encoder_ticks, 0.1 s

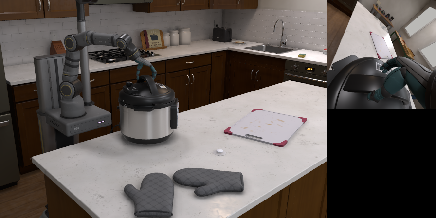R joints -33 3 -10 88 20 57 -35, 445 233 302, 0 0 -100, 62 79 0, 64, tips 11 -2 104, 18 75 105, 4 75 105. Torso joints 597. Base. Camera 1876 -872 753, -72 61 -33, 65 76 0
1668,2087,1932,3052,2281,2692,1649,64,11,-2,104,18,75,105,4,75,105,597,0,0,2048

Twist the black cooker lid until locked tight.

1680,2084,1930,3055,2312,2710,1590,47,13,0,105,18,70,105,4,71,105,597,0,0,2048
